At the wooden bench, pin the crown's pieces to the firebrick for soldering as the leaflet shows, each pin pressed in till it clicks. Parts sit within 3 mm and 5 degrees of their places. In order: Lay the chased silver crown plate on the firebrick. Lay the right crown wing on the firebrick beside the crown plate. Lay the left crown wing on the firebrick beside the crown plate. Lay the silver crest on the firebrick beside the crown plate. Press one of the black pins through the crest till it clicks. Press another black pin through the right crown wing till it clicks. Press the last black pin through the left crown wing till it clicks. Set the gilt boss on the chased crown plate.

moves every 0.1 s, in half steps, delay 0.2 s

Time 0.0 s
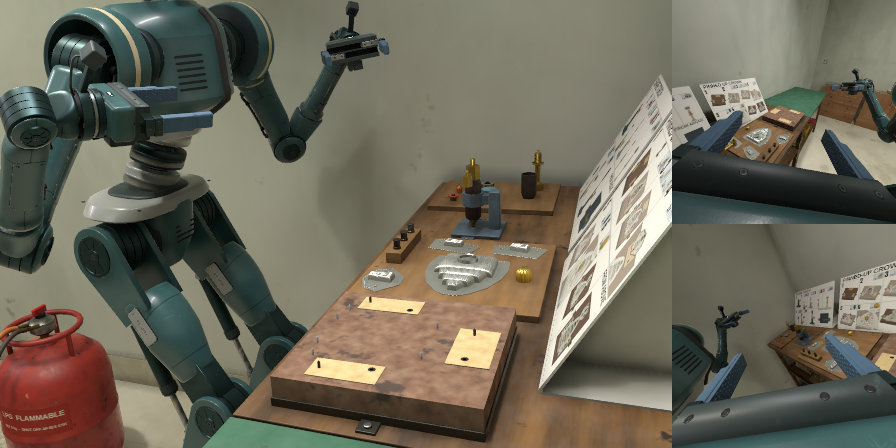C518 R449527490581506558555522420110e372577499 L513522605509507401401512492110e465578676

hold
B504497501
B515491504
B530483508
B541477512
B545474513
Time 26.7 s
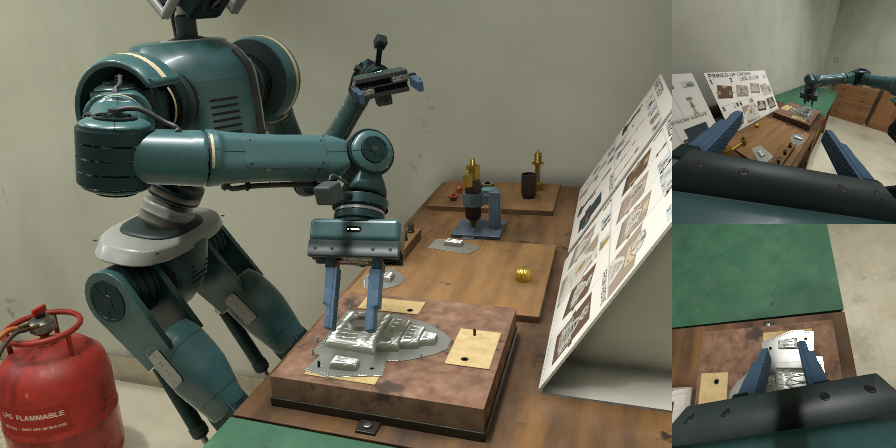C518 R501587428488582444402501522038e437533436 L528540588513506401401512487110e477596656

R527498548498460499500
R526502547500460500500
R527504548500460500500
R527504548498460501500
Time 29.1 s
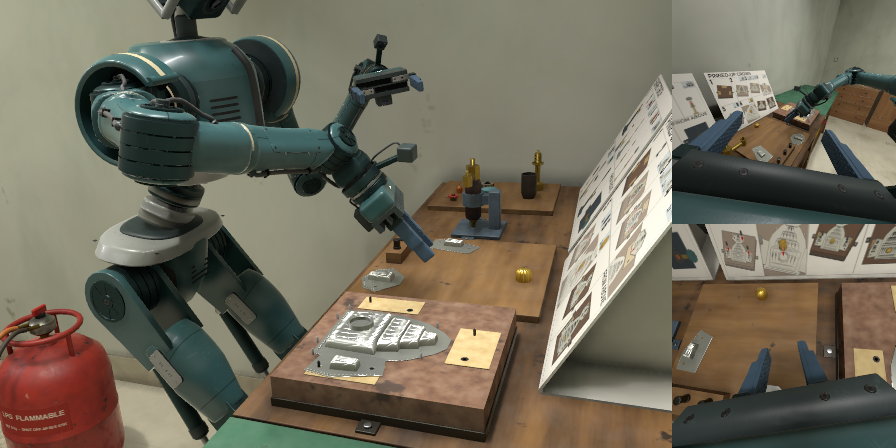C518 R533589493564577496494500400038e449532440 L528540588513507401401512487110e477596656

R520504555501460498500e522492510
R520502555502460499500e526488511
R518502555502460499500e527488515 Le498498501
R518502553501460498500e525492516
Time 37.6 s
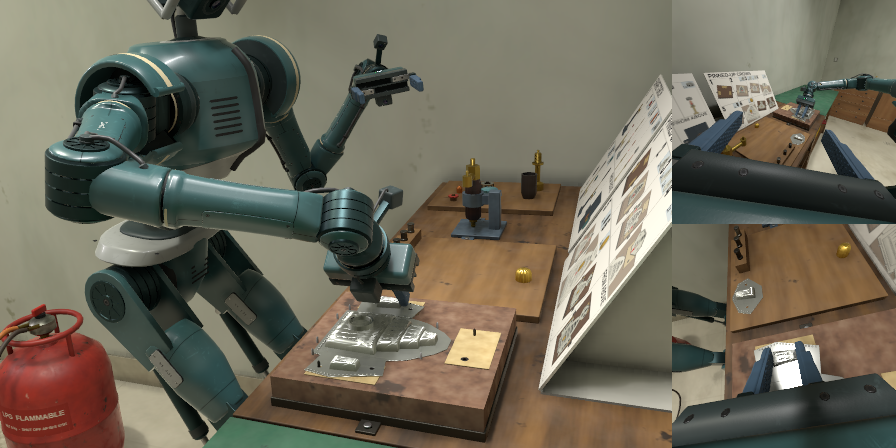C518 R516596466527574562593499462031e428540435 L528540588513507401401512487110e477596657

hold
R501492502
R501476502500498500500
R500468508500492500500
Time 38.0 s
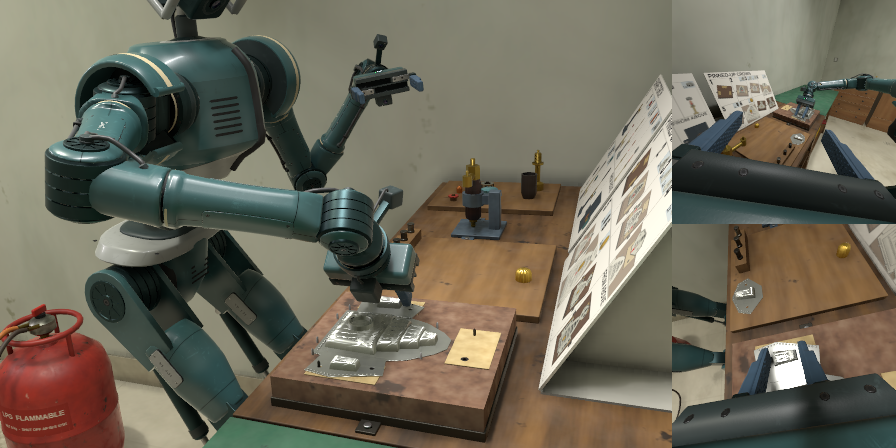C518 R516596466527574562593499462038e428540435 L528540588513507401401512487110e477596657

R503474518500480500500
R505482526500470500500
R507488531498466501500
R506492534498464501500
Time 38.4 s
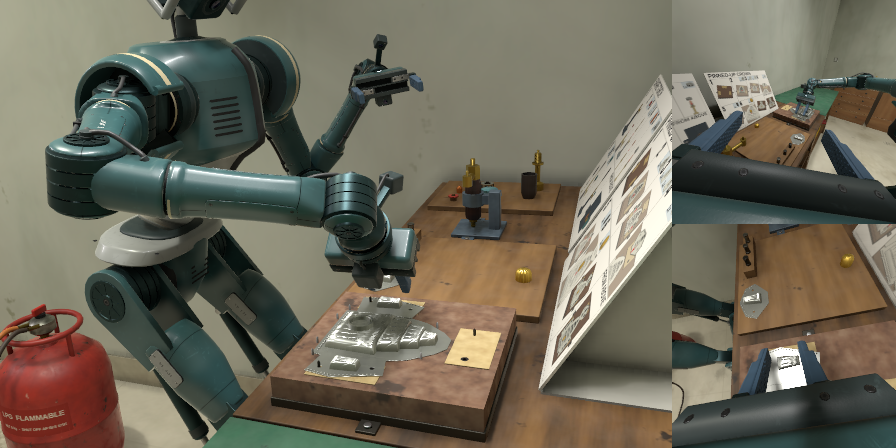C518 R516591468522574564595499468038e430538435 L528540588513507401401512487110e477596657

R503496532498462501500
R505500532498462501500
R505502532498462501500
R505502532498462501500
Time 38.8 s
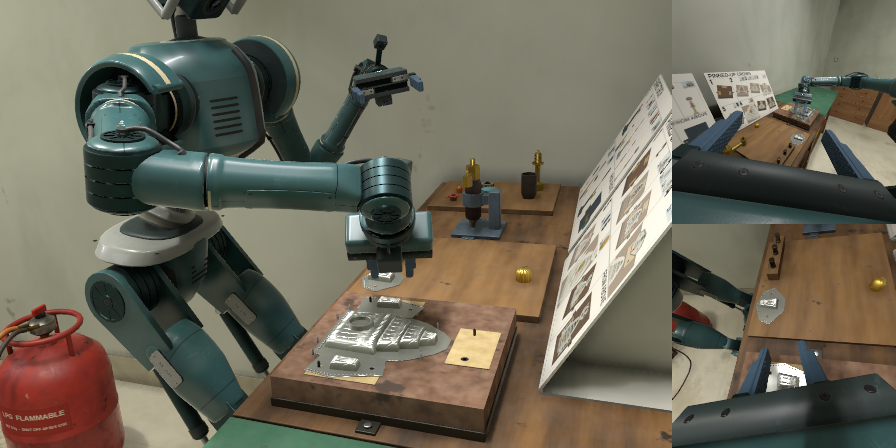C518 R517589474505575566600499494038e440539437 L528540588513507401401512487110e477596657

R505502530498464501500
R505502530498464501500
R506502529500462500500
R506502529499462498500e553494530
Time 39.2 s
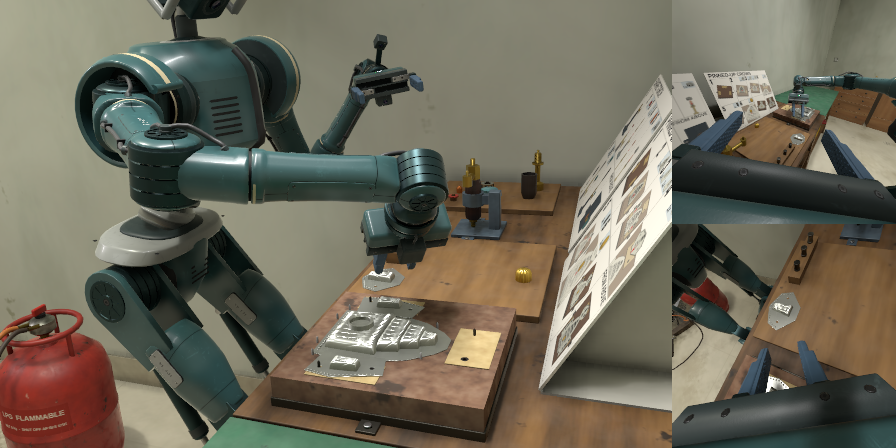C518 R518589481487576564598499521038e451540442 L528540588513507401401512487110e477596657

R506504529498462499500
R506504529498462499500
R506504529498462501500
R506504527498464499500
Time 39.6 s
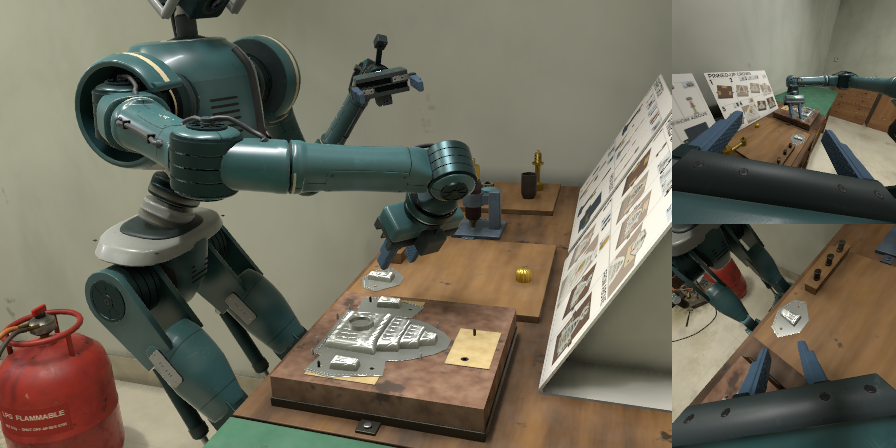C518 R520590487470576557588499547038e462539448 L528540588513507401401512487110e477596657

R506504527499464498500
R506504527499462498500
R506506529499462498500
R506506527498464499500
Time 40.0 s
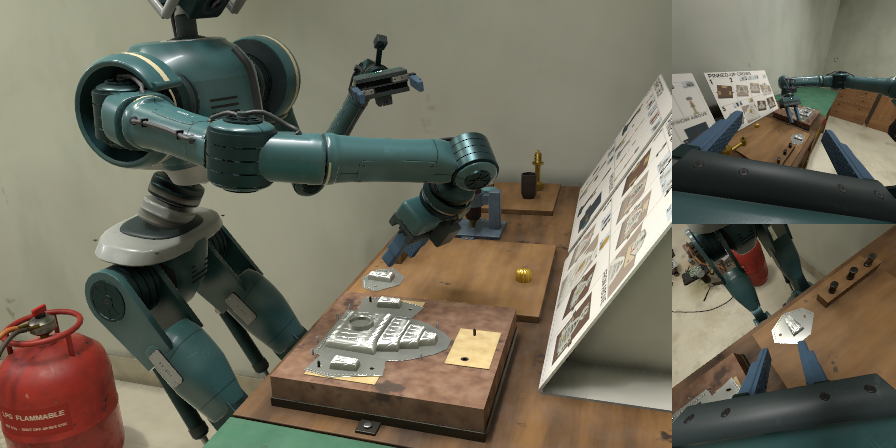C518 R521591493457577546573499569038e471539456 L528540588513507401401512487110e477596657

R504508528498464499500
R501510525499468498500
R498512523499472498500
R497514518500480500500
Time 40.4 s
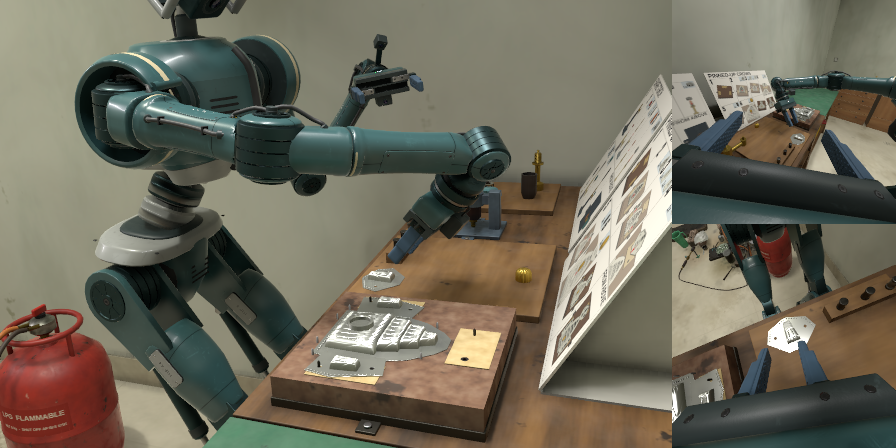C518 R522592499447578532552500586038e479539464 L528540588513507401401512487110e477596657

R493514510500490500500
R491512505500496500500
R494506502
hold
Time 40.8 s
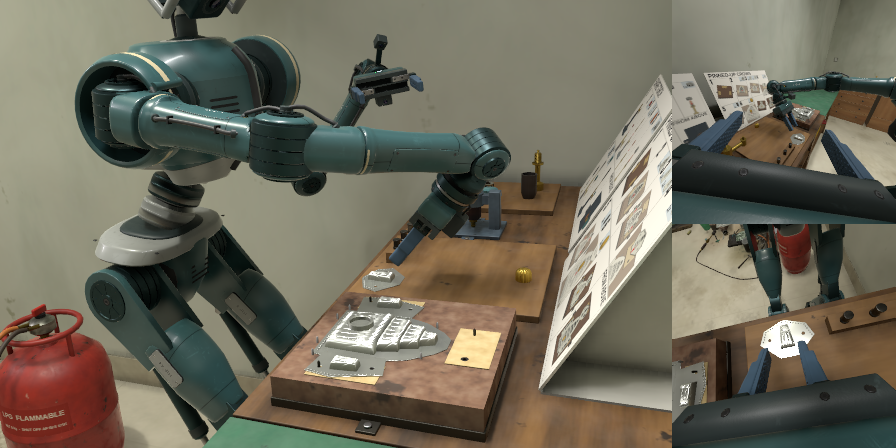C518 R521595503443579524538500593038e482540468 L528540588513507401401512487110e477596657

hold
hold
hold
R490510507
R479518512
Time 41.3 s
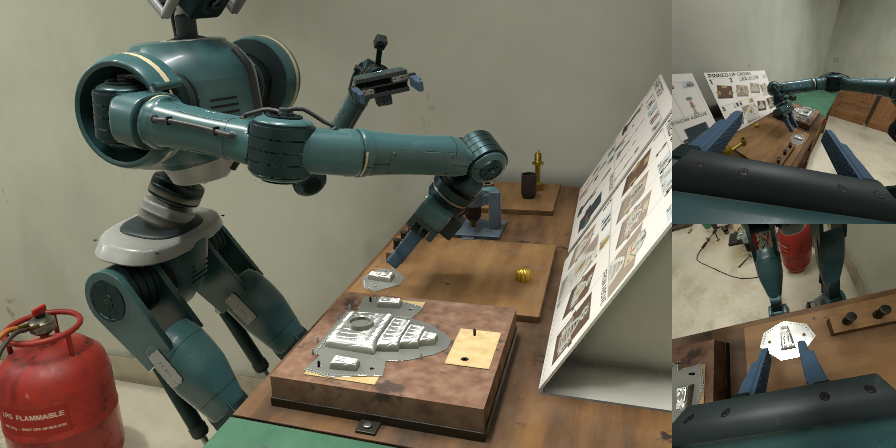C518 R521596503443579523537500593038e481541468 L528540588513507401401512487110e477596657

R473526514
R475528514
R482528511500502500500
R490522507
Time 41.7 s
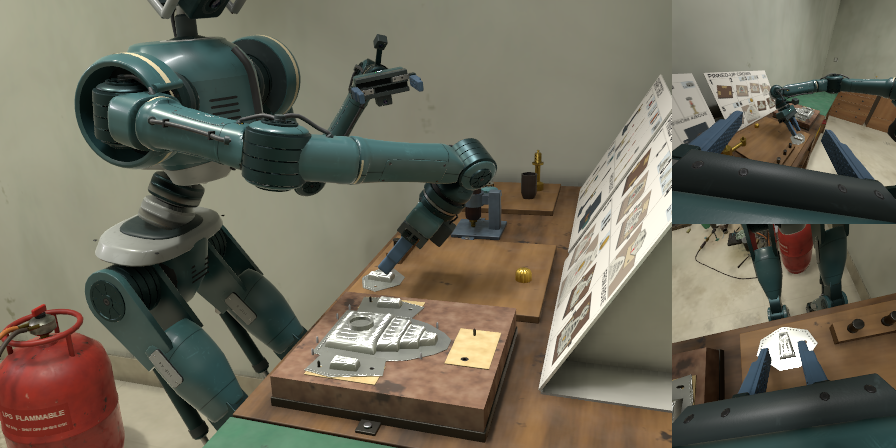C518 R517600505443579523537500593038e480542466 L528540588513507401401512487110e477596657

R497514503
R500508500
hold
hold
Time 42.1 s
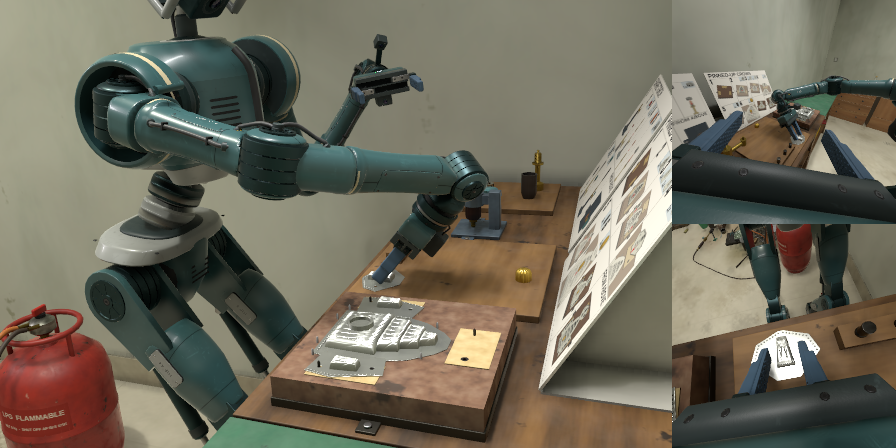C518 R515604507443579524538500592038e478545465 L528540588513507401401512487110e477596657

hold
R500500500500500500462
hold
hold
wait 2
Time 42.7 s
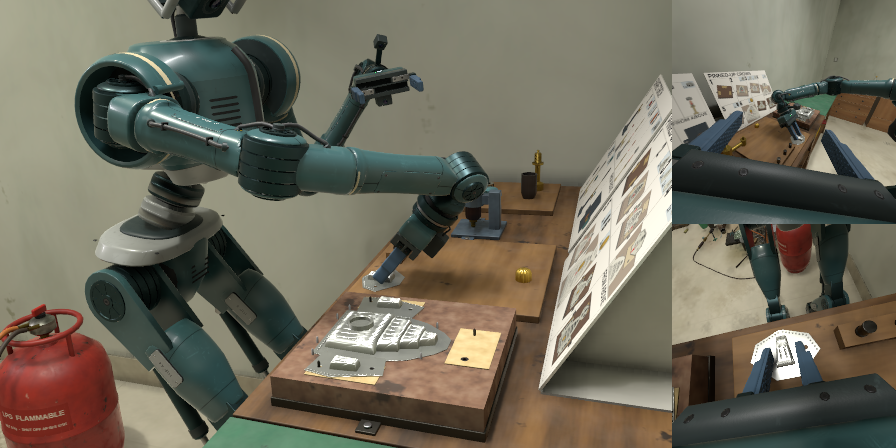C518 R515604507443579524538500592027e478545465 L528540588513507401401512487110e477596657

hold
R500492500
R499474498500502500500e500480494
R501460496500508500500
R503456489500520500500
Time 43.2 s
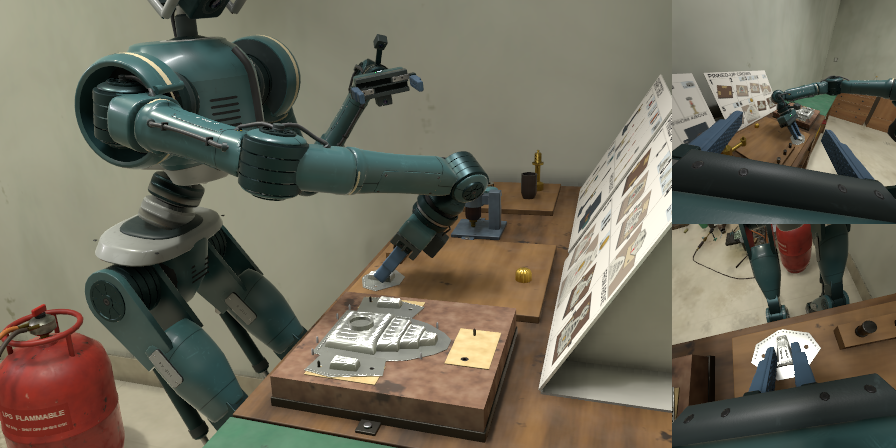C518 R515603507443579524538500592021e478545465 L528540588513507401401512487110e477596657

R503462482500530500500
R504468478500536500500
R504478478500538500500
R503482476500538500500
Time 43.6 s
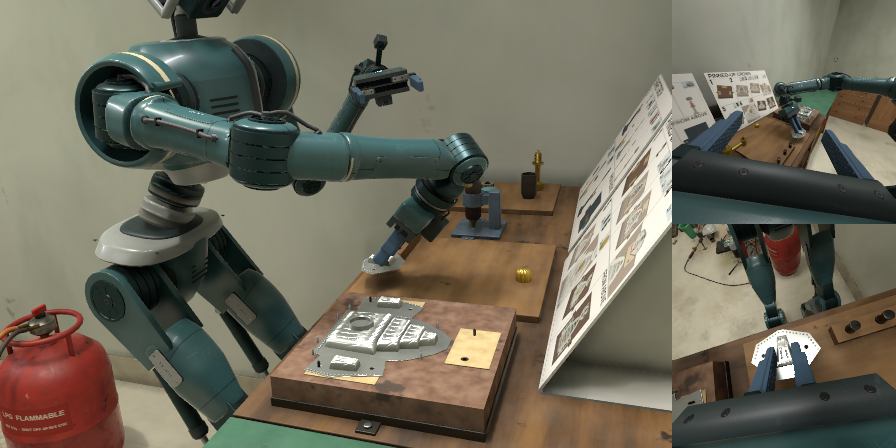C518 R515595504447579531550500587021e475540460 L528540588513507401401512487110e477596657

R505486476500538500500
R505488476500538500500
R505492476500538500500
R505494476500538500500
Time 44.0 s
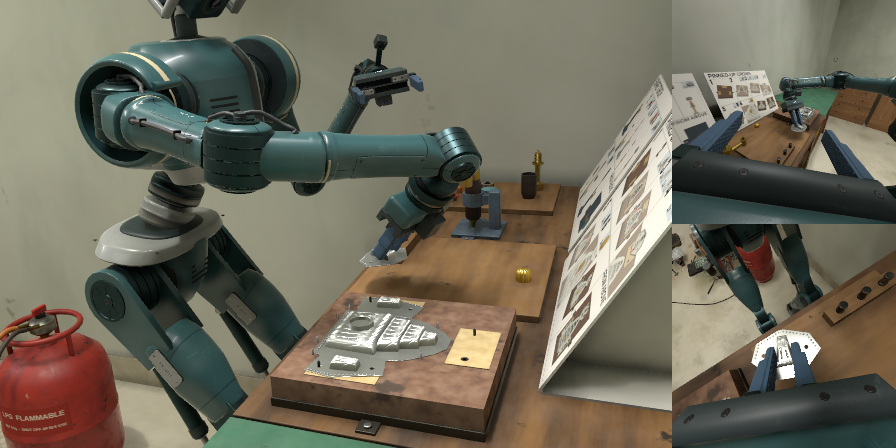C518 R516591500457579544571500570021e468539453 L528540588513506401401512487110e477596657

R505496476500540500500
R505496476500540500500
R507496475500538500500
R507496475500538500500e460492476
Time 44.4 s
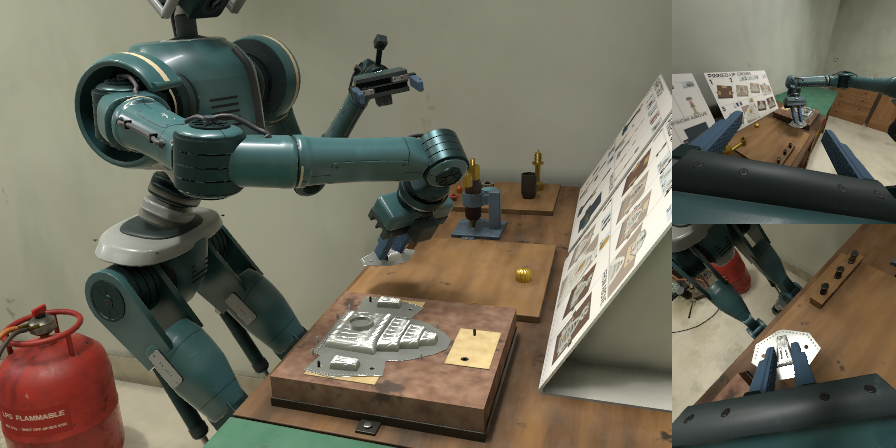C518 R517590494471579554588499547021e460539447 L528540588513506401401512487110e477596657

R507498473500538500500e458490477
R506498471500538500500
R507498473500538500500
R507498473500540500500
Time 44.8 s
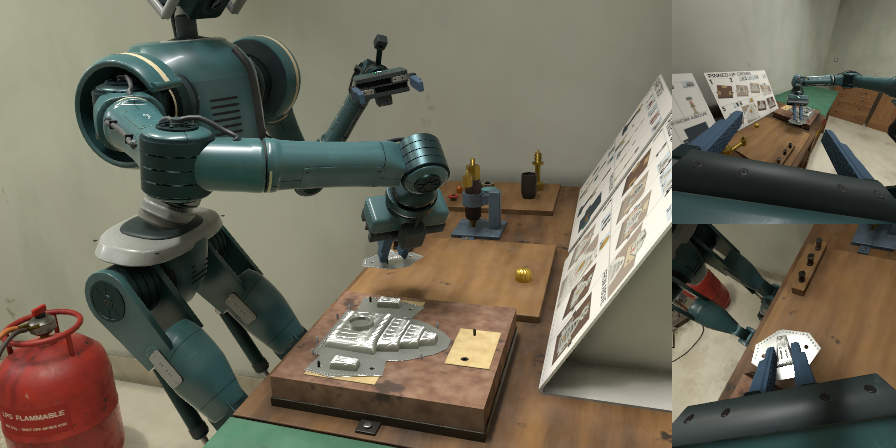C518 R518589489488579560598499521021e452538442 L528540588513506401401512487110e477596657

R506498471500540500500
R508498471500538500500
R508496471500538500500
R508496471500538500500
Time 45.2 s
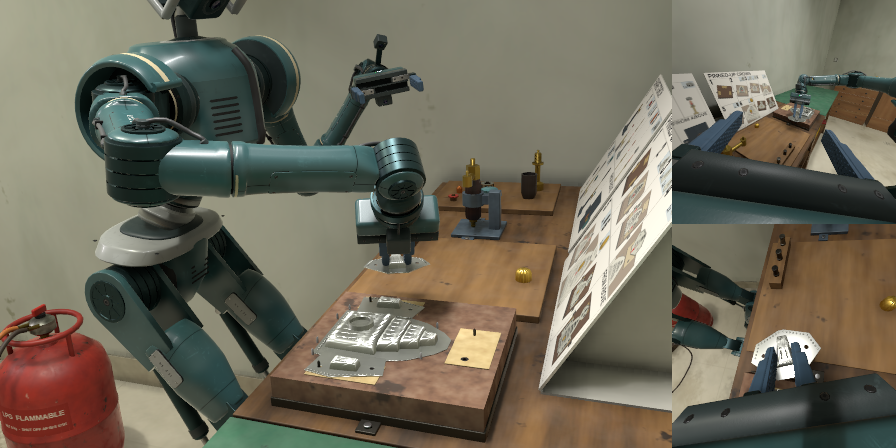C518 R520588483505579562600499492021e443537438 L528540588513506401401512487110e477596657

R506496469500540500500
R506498469498540501500
R506498469498538501500
R506498469500538500500
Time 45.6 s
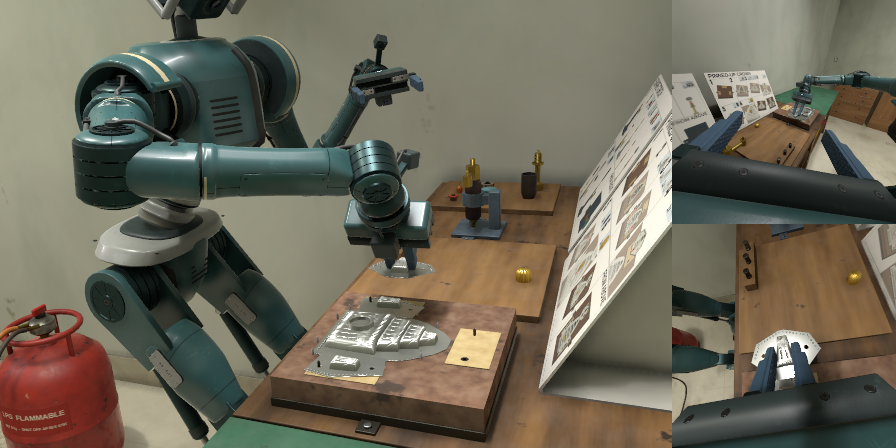C518 R521588477522578558594500465021e435536436 L528540588513507401401512487110e477596657

R506498469500538500500
R506498469499538498500
R507498467499538498500e472486496
R505498467500540500500
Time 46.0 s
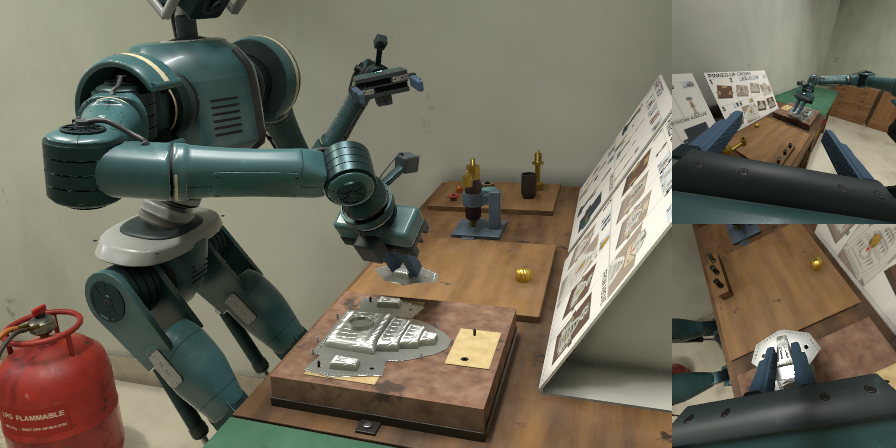C518 R522587470537579549580500440021e428535434 L528540588513507401401512487110e477596657

R505496467500538500500
R505498467498538501500
R504498465498540501500
R504498465500540500500
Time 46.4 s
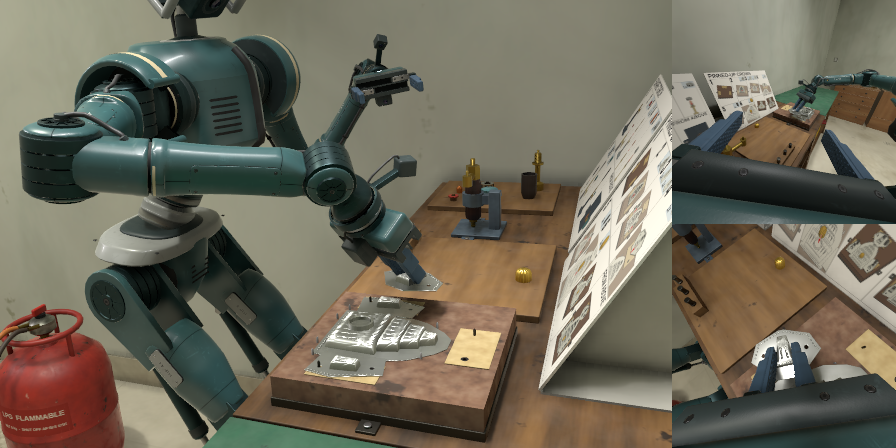C518 R523587464550578537560499420021e422533434 L528540588513507401401512487110e477596657

R503498466500538500500
R504498465500538500500
R503498466500540500500
R502498464500540500500
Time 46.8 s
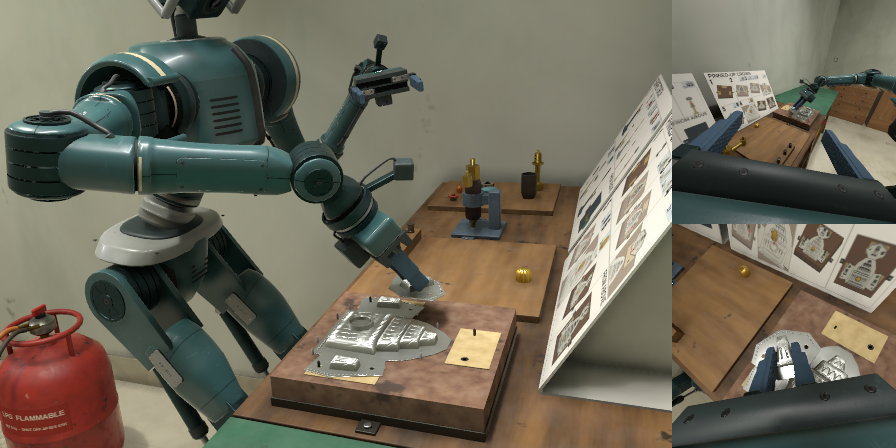C518 R524586456558578522536499407021e419532434 L528540588513507401401512487110e477596657

R502498464498540501500
R504498465498538501500
R504500465499538498500
R504500463499540498500
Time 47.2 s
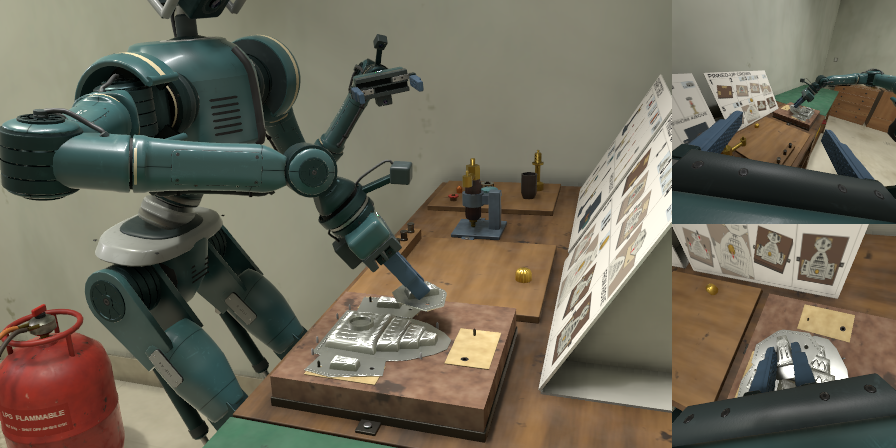C518 R525586449562578504508499400021e418532434 L528540588513507401401512487110e477596657

R502502464500540500500
R504502465500538500500
R506506469500532500500e520496498
R509508474500524500500
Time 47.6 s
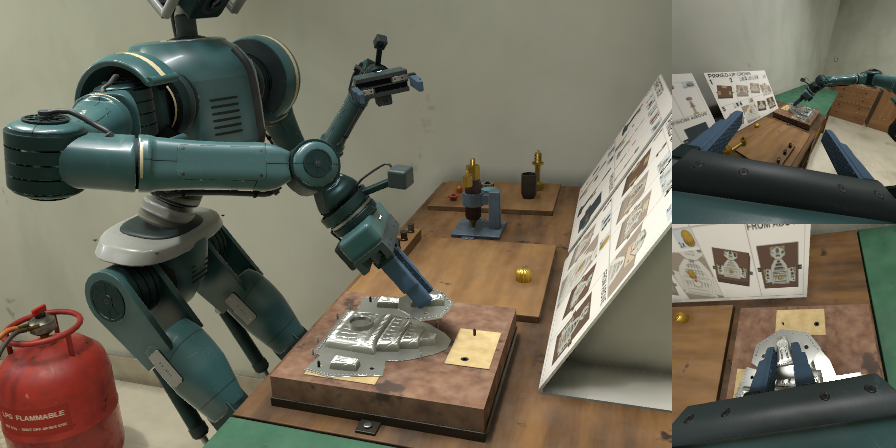C518 R526586441561578487480499402021e419532434 L528540588513507401401512487110e477596657

R511512480500516500500
R511516488500508500500
R510512493
R506506498
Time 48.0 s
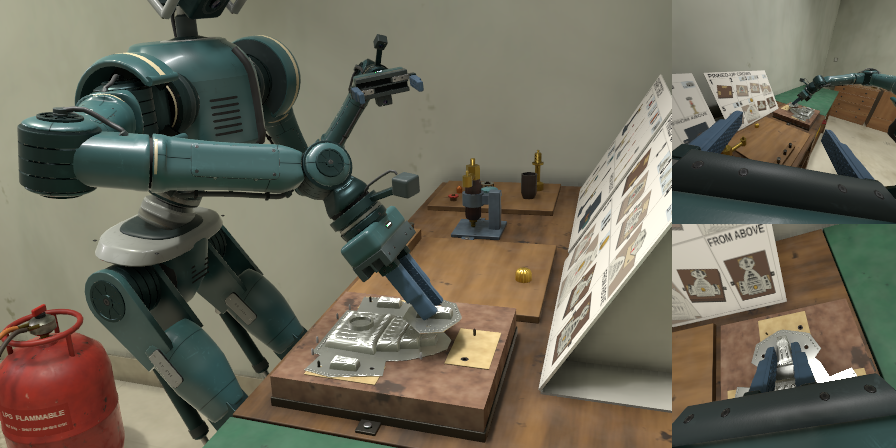C518 R527587436558578476463500407021e423532434 L528540588513507401401512487110e477596657

hold
hold
hold
hold
R515504496
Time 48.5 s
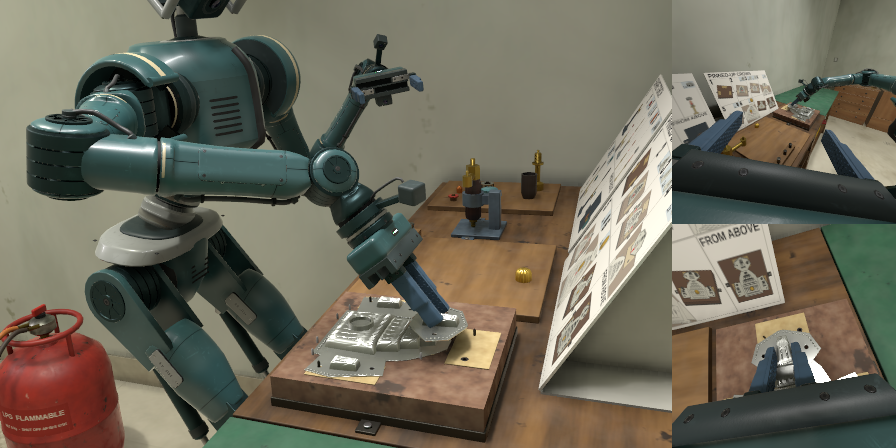C518 R529589435558578476462500408021e425532434 L528540588513507401401512487110e477596657

R530506489
R538510487
R534512488
R522512491500502500500
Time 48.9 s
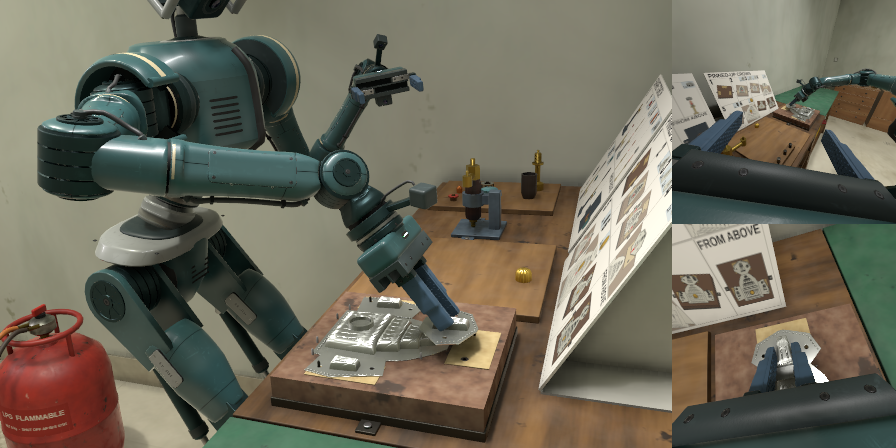C518 R533590434558578476462500408021e428533434 L528540588513507401401512487110e477596657

R513512494
R506514498
R502516499
R500516500
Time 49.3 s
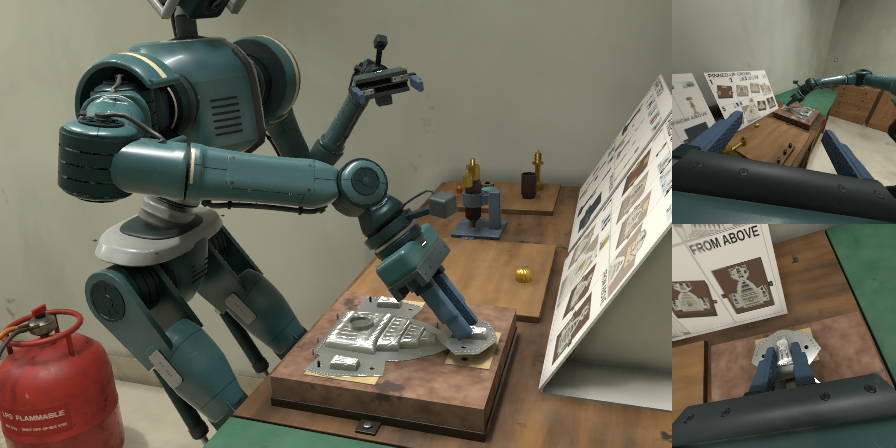C518 R537593432557578475461500408021e433534435 L528540588513507401401512487110e477596657

R500514500
hold
hold
hold
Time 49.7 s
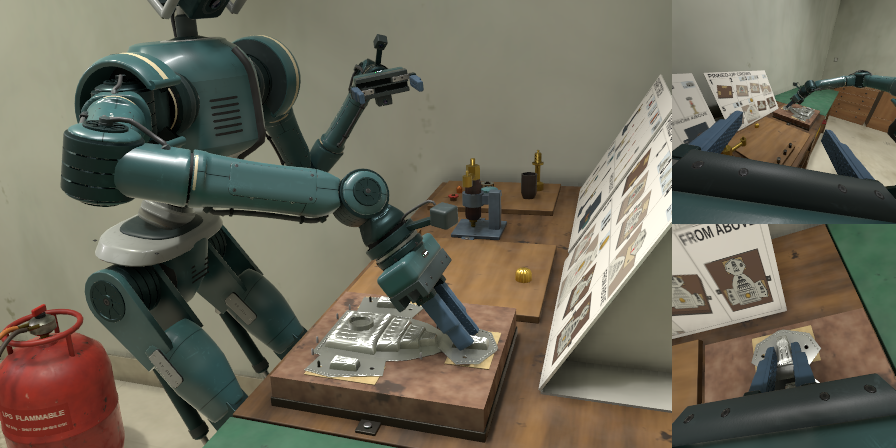C518 R537596432557578475461500408021e433535435 L528540588513507401401512487110e477596657

hold
hold
R500500500502500499510
R500500500502500499509
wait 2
R499490502
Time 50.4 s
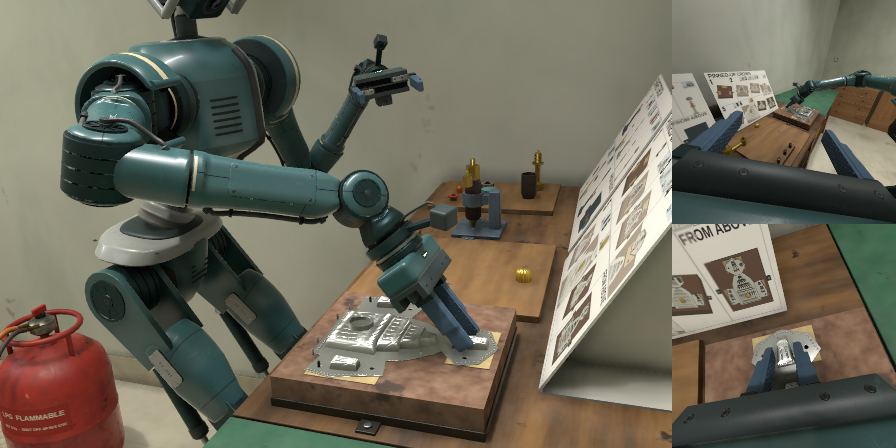C518 R537596432558578476461501408030e433535435 L528540588513507401401512487110e477596657

R499474504
R494462523498498499500
R486464552498496499500e489486497
R480474581499496496500e493484498
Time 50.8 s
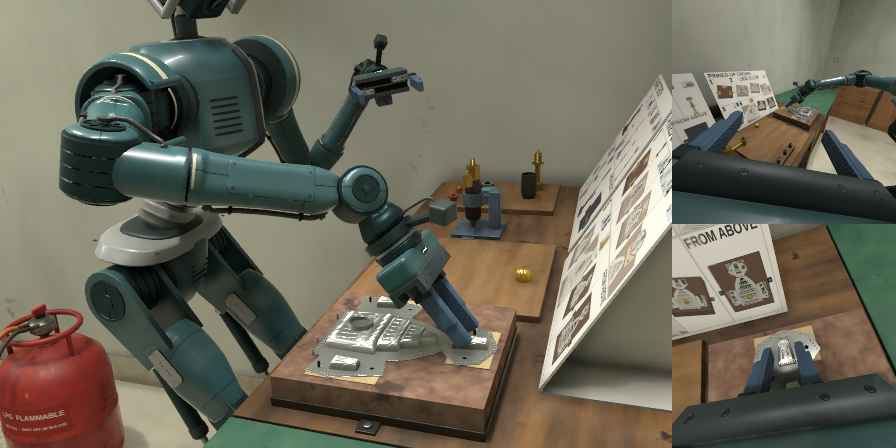C518 R537593432558578476461501408030e433535435 L528540588513507401401512487110e477596657

R477486598499494496500e498494501
R475494607499494496500e504504501
R474498612499494496500e513508502
R472500612499494496500e524508505
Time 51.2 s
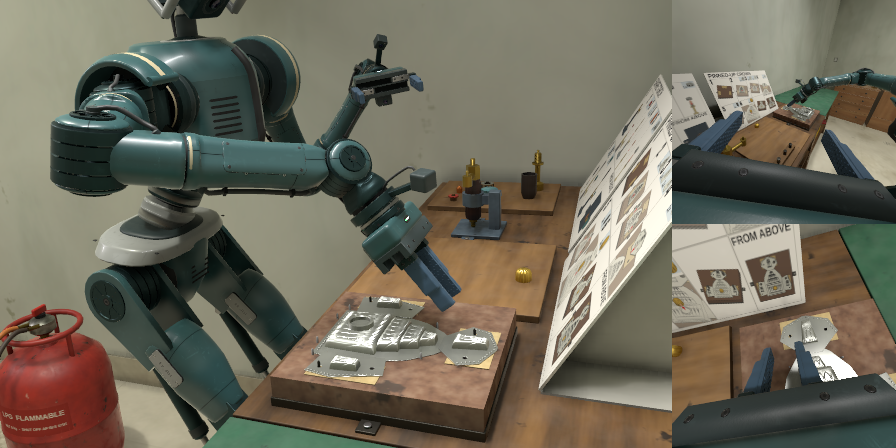C518 R533588447560576477464500407030e431532435 L528540588513506401401512487110e477596657

R474500610498494494500e534508509
R472500610499494496500e543506510
R474498610501494496500
R474500610499494496500
